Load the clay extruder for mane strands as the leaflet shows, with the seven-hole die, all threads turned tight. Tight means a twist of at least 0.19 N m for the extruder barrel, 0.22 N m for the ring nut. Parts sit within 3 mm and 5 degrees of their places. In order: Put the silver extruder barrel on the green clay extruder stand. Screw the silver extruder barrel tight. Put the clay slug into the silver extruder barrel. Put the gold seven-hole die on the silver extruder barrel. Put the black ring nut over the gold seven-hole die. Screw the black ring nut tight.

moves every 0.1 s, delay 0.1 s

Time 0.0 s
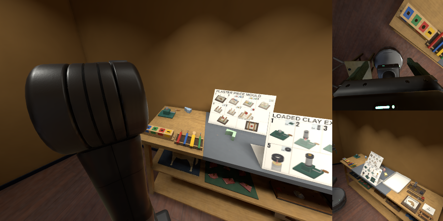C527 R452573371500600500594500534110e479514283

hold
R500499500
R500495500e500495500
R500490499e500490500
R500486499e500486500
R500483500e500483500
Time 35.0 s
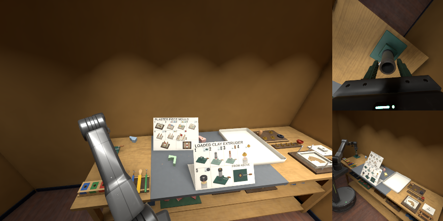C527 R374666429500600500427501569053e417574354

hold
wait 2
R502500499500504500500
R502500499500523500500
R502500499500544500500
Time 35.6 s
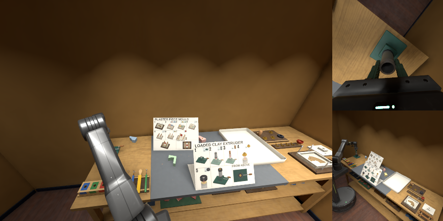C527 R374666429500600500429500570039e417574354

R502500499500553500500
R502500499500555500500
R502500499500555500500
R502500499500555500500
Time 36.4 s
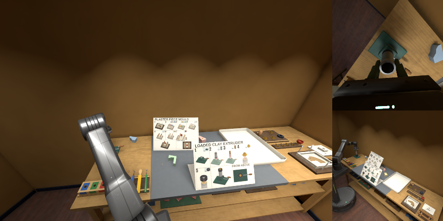C527 R374666429500600500570500571039e418574354

R502500498500555500500
R502500498500555500500
R501500498500555500500
R501500498500555500500
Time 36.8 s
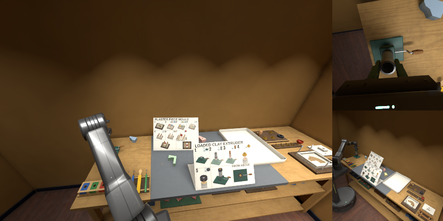C527 R375666429500600500600500495039e418574354

R501500498500555500500
R501500498500555500500
R501500498500555500500
R501500499500555500500
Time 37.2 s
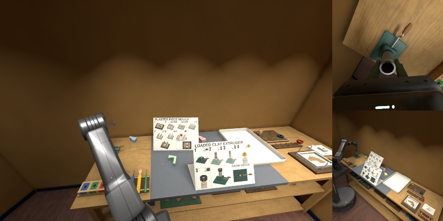C527 R375667429500600500563500423039e418574354

R501500499500555500500
R501500499500555500500
R501500499500554500500
R501500499500550500500
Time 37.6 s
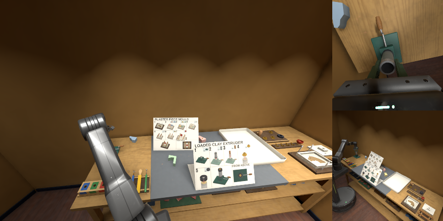C527 R375667429500600500484500401039e418574354

R501500499500531500500
R501500499500511500500
hold
hold
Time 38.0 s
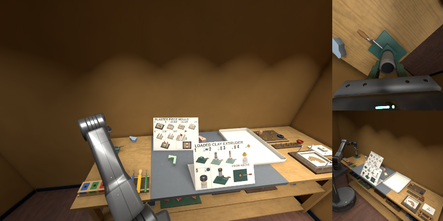C527 R375667429500600500440500420039e417574354

R501500499500500500513
hold
hold
hold
hold
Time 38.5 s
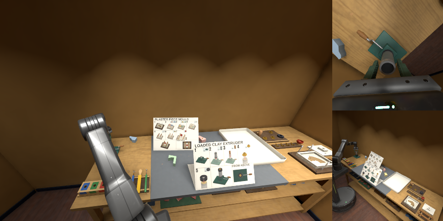C527 R375667429500600500440500420052e418574354

hold
R501498500500496500500
R501498500500476500500
R501499499500456500500
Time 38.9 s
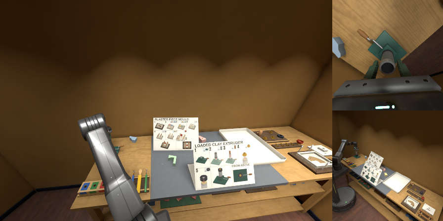C527 R375667429500600500446500416052e417574354

R501499499500447500500
R501499499500446500500
R501499499500446501500
R501499499500446501500
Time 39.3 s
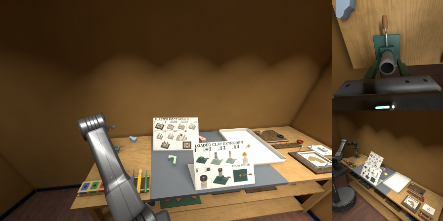C527 R374667429500600500522500403052e417574354

R501499500500446500500
R501499500500445500500
R501499499500445500500
R502499499500446500500
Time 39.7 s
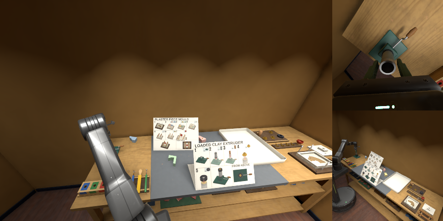C527 R374667429499600500588501452052e418574354

R501499499500446500500
R501499499500446500500
R501499499500446500500
R501499499500446500500
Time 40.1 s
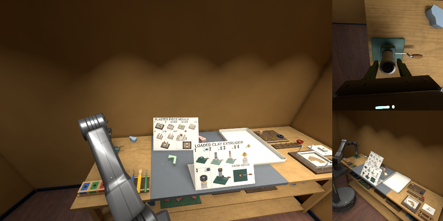C527 R374667429500600500595500532052e418574354

R501499500500445500500
R501499500500445500500
R502499500500446500500
R502499499500446500500
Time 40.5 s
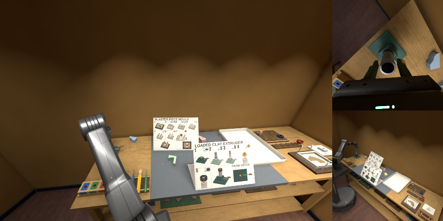C527 R374667429500600499539501592052e417574354

R501499499500446500500
R501498499500446500500
R501499499500446500500
R501499499500449500500
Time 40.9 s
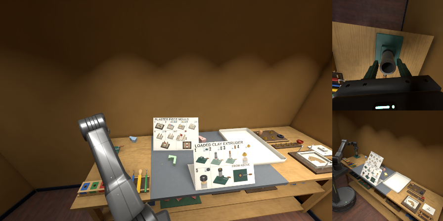C527 R375667429501600499459501591052e417574354

R501499499500468501500
hold
hold
R501499500500500500477
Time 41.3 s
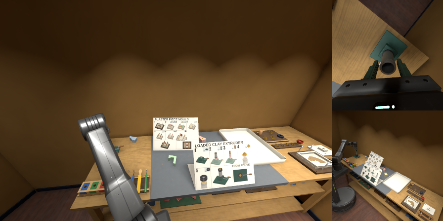C527 R375667429500600499427500568052e417574354

hold
hold
hold
hold
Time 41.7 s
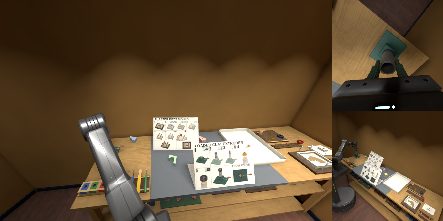C527 R374667429500600499427501568040e417574354

hold
R501499499500504500500
R501499499500524500500
R501499499500544500500
R501499499500552500500
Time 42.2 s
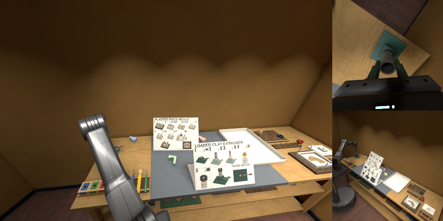C527 R374667429500600499439500579040e417574354

R502499499500554500500
R502499499500555500500
R502499499500555499500
R501499499500554499500
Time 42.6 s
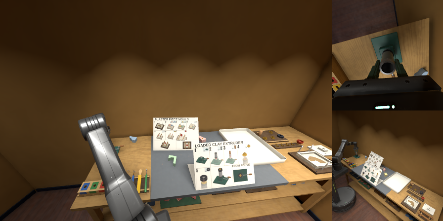C527 R375667429500600500516500599040e418574354

R501499499500554500500
R501499499500554500500
R501499499500555500500
R501499499500555500500
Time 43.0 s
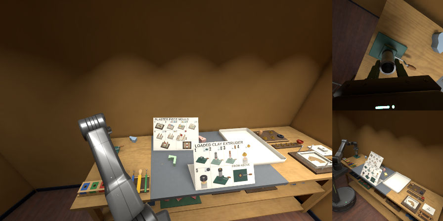C527 R374667429500600500584500555040e417574354

R501499499500554500500
R501499499500554500500
R501499499500554500500
R501499499500555500500
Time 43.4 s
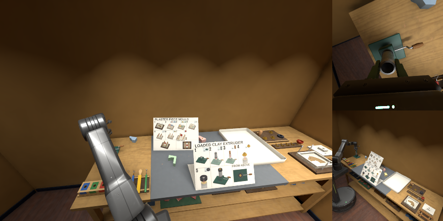C527 R374667429500600500597500474040e418574354

R501499499500555500500
R501499499500554500500
R501499499500554500500
R501499499500554500500
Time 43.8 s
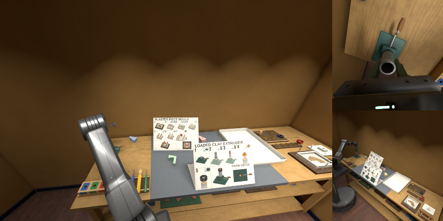C527 R374667429500600500546500411040e418574354

R501499499500555500500
R501499499500555500500
R501499499500550500500
R501499499500531500500
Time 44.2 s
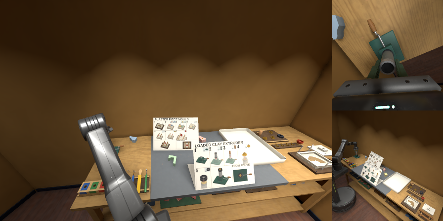C527 R374667429500600500464500407040e418574354

R501499499500511500500
hold
hold
R501499499500500500512
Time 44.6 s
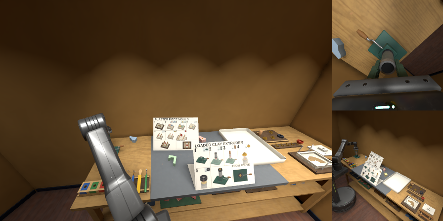C527 R374667429500600500440500420040e417574354

hold
hold
hold
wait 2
R501499499500496500500
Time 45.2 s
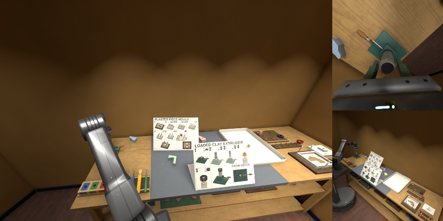C527 R374667429500600500440500420052e417574354

R501499499500477500500
R501499500500456500500
R501499500500447500500
R502499499500446500500
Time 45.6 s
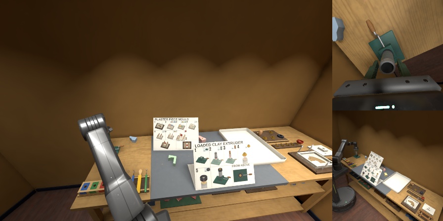C527 R374667429500600500481500402052e417574354

R502499499500446500500
R501498499500446500500
R501499499500446500500
R501499499500445500500
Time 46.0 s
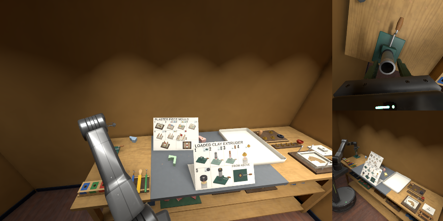C527 R374667429500600500560500420052e417574354

R501499500500445500500
R501499500500446500500
R501499499499446500500
R501499499500446500500
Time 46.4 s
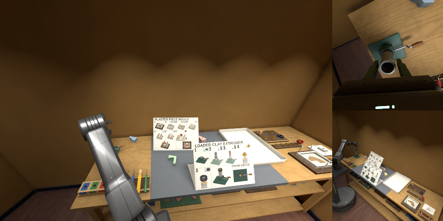C527 R374667429500600500600500491052e417574354

R501499500500446500500
R501499499500445500500
R501499499500445500500
R501498499500446500500
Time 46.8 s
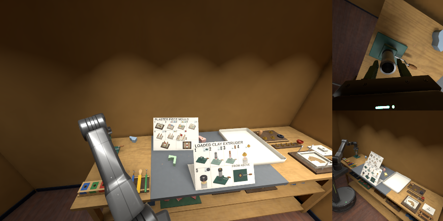C527 R374667429500600500573500568052e417574354

R501499500500446500500
R501499500500446500500
R502499499500446500500
R502499499500446500500
